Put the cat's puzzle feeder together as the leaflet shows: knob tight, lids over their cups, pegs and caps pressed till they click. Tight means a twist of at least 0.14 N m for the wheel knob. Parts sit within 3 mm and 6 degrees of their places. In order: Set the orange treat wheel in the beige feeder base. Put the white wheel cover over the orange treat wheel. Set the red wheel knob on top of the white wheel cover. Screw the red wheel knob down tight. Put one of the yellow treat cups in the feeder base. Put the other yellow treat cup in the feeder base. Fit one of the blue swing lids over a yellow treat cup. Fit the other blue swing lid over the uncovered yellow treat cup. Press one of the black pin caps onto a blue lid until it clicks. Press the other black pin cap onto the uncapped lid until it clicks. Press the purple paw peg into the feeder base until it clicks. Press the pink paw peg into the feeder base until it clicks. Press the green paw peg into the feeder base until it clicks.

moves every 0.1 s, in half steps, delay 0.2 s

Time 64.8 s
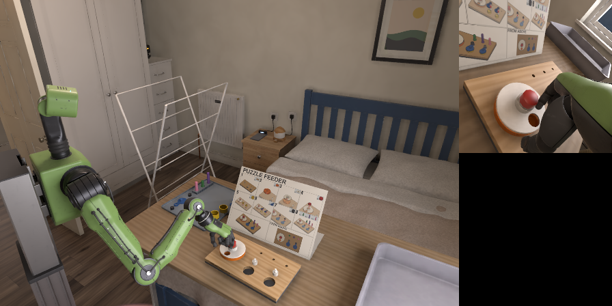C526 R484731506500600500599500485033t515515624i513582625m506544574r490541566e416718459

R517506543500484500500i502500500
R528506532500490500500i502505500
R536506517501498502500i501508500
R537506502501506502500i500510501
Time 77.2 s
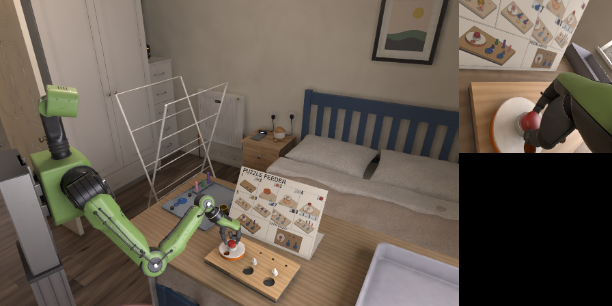C526 R494731510501599485599500510016t515525624i515569626m507544571r490540563e422716466

R498502501509516501500i503481494m500500497r500500497
R497502499511520500500t502514497i503483495m500500497
R497502499515524499500t503512497i503485496m500500497r500501497
R497502497518530498500t504511497i502486496m500500497
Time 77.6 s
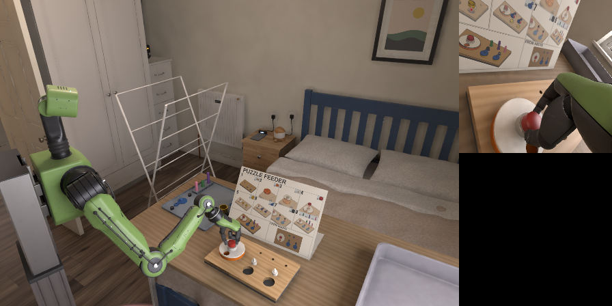C526 R494731510500599490600500503016t513525624i514568626m507544567r490540560e422716466

R497502497520532497500t505512497i501485496r500501498
R497502497520530495500t506514497i501483495m500501498r500501499
R496502495520528495500t508516497i501482495
R496502495520526495500t510516496i502481494r500501499
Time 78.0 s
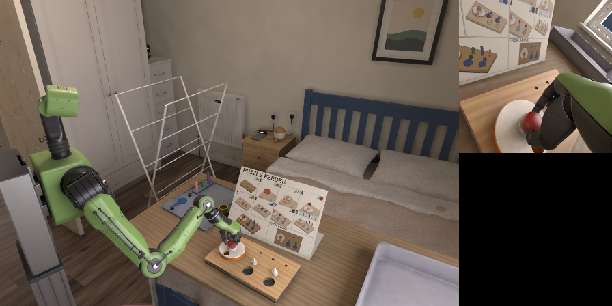C526 R494731510501600503598500482016t511526624i516568626m507544564r490541557e421716464

R494502496517522494500
R495502498515518495500t511516496
R497502497513516495500
R497502497511514496500t512516496i500481494
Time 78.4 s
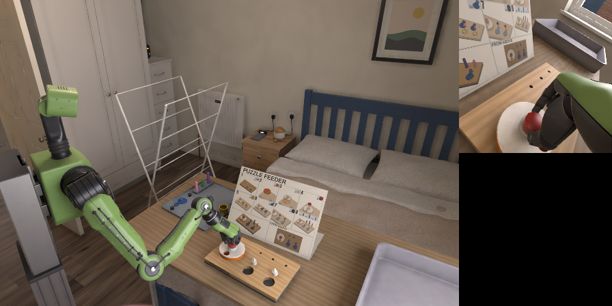C526 R494731510507598516594499465016t509526623i517568626m507545563r490543556e420716461

hold
R497502497502504499500
hold
R497502503
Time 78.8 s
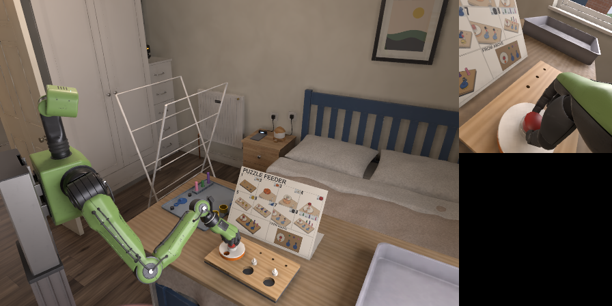C526 R494731509511597523590500457016t512526624i515568626m507545563r490543556e419716459

Rt507512497i502486496
R498500501t503504499i501495499
R498500501t500499500i500501500
Rt500497500i500501500
Rt500496500i500502500
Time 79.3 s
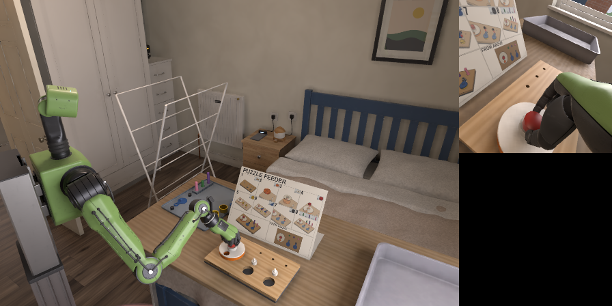C526 R493731509511597523590500457017t513525624i515570626m507545563r490543556e418717459

Rt500495500i500503500
Rt501495500i500506499m500499505r500498504
Rt502496501i500504500m500498507r500497506
Ri500502500m500499508r500498508
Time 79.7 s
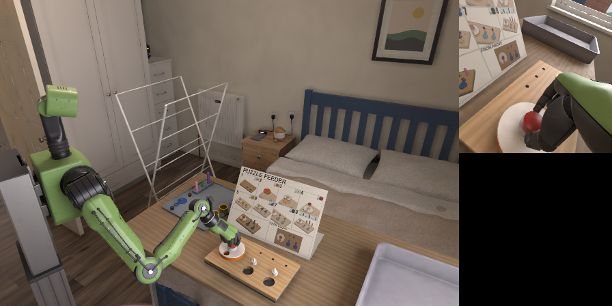C526 R493731509511597523590500456023t513521624i515573626m507545563r490543556e419716459

Rm499500506
R501500502m499500504r500500504
R501490502500502500500m500500503
R498480505t500496500i500503500
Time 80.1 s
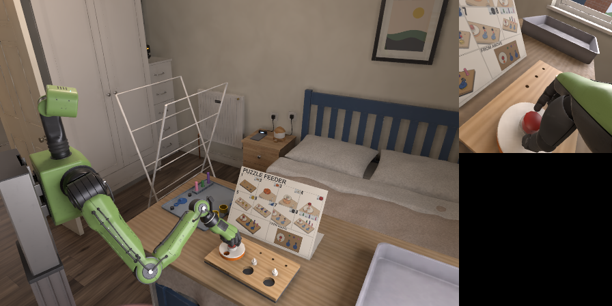C526 R493731509511597523590500456027t514518625i515576626m506544572r490540564e419716459

R495476515500498500500t500495500i500504500r500500501
R492480524500492500500i500504500
R489490534494480502500
R487498541489470504500
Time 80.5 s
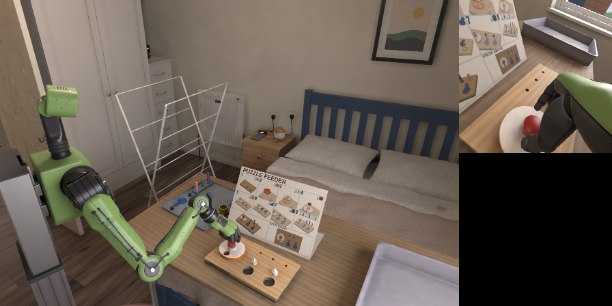C526 R493726511511597523590500457032t514514625i515579626m507543574r490540566e420716461

R485502548489468504500
R485502552491466503500
R483502555492466501500
R483502553492466501500
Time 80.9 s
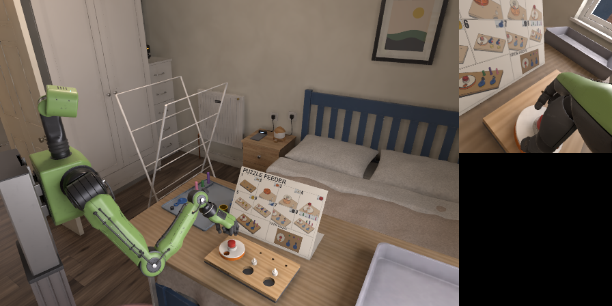C526 R489725519504598518598500478034t514513625i515581626m507543574r490540566e420717468

R483502553492466501500
R485502554492464501500
R488502555491464499500
R488502555491466499500
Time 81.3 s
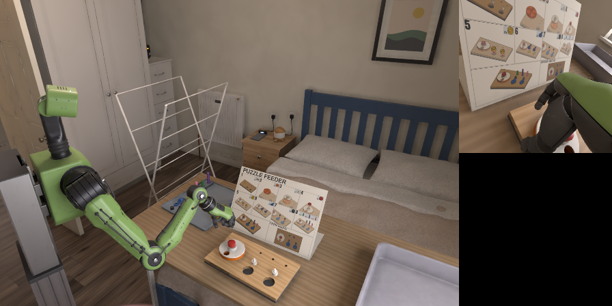C526 R486725530499599512600500504034t514513625i515581626m507543574r490540566e418718478

R487504553491466499500
R487502553492466496500
R488502557492466496500
R491502558492466496500
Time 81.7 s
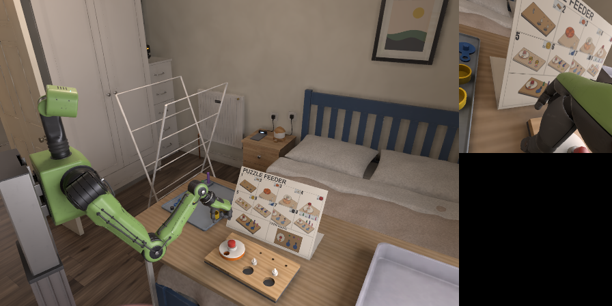C526 R483725542498600504595500531034t514513625i515581626m507543574r490540566e417718488

R491502565492464496500
R493502570494464496500
R496502572494466496500
R498502571494466494500
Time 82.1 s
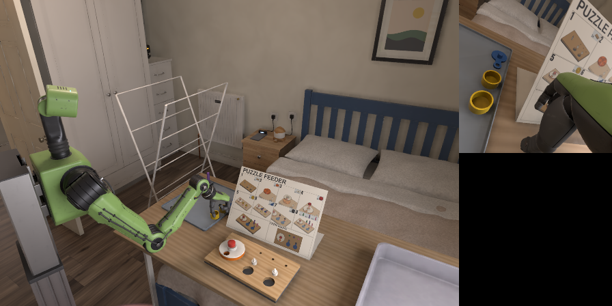C526 R481725555501600498583500555034t514513625i515581626m507543574r490540566e415717498

R499502570494466494500
R501502570493466492500
R503504563492466490500
R502506554493468487500
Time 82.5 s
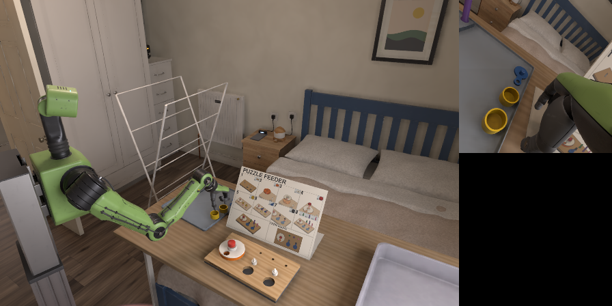C526 R481725570507600493566501575034t514513625i515581626m507543574r490540566e415712510

R501508544493470486500
R500512536493472486500
R503530539497482492500
R505546545500492500500
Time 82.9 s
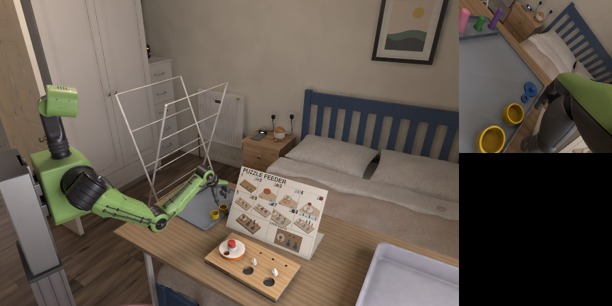C526 R482726581518598490546500589034t514513625i515581626m507543574r490540566e415707518

R503546531
R500536513
R499520503
R499506498
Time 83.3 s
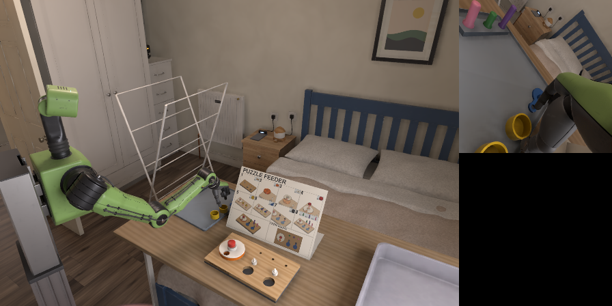C526 R483734588520597490540501592034t514513625i515581626m507543574r490540566e415704521

hold
hold
hold
hold
R502504499
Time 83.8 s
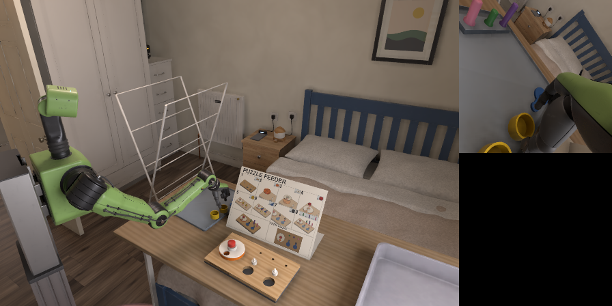C526 R483736588520597491540500592034t514513625i515581626m507543574r490540566e415705521

hold
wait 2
R502514499
R504526499500502500500
R504532499
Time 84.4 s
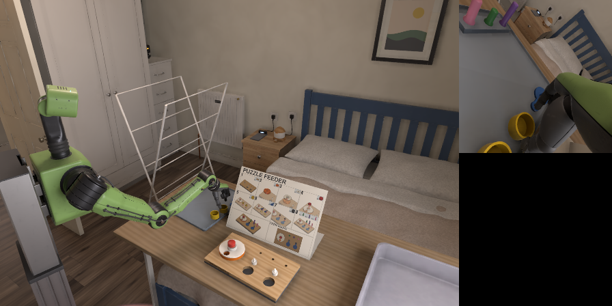C526 R483736588520597491540501592034t514513625i515581626m507543574r490540566e415705521

R502528499
R500518500
hold
hold
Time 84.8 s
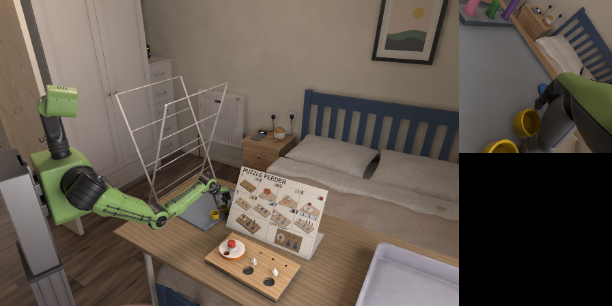C526 R484741588520597490541501591034t514513625i515581626m507543574r490540566e415706520

Rt501505500i500496500
Rt501506500i500490500
Ri500495500
Rt500505500i500494500
Rt500501500i500498500
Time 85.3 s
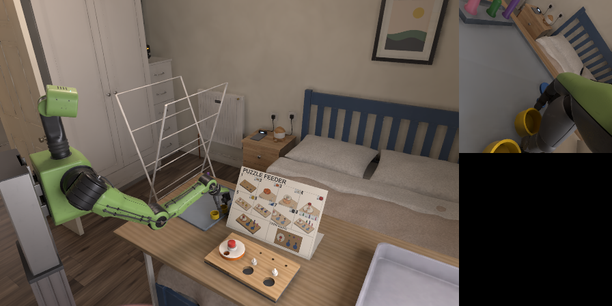C526 R484742588520597490541501591029t515516625i515577626m507543574r490540566e415706520

Rt500504499i501493499m500500499r500500499
Rt500509498i501489498m500500497r500500497
Rt501511498i502488497
Rt501511498i501489498m500500497r500500497
